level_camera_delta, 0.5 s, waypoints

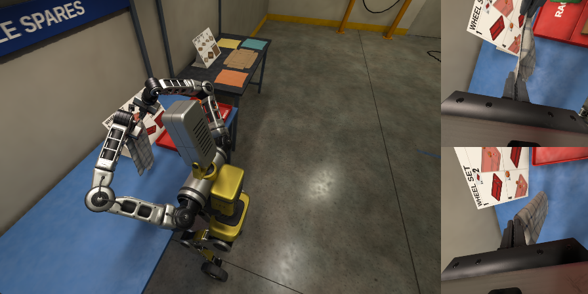R -396 649 803, -52 85 9, 83 52 -17, 2. L -423 662 680, -31 84 45, 89 42 -18, 3. Base. Camera 1005, 0 74 68, 100 0 0

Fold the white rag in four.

R500500500500500500498 L500500500500500500497 B500500500
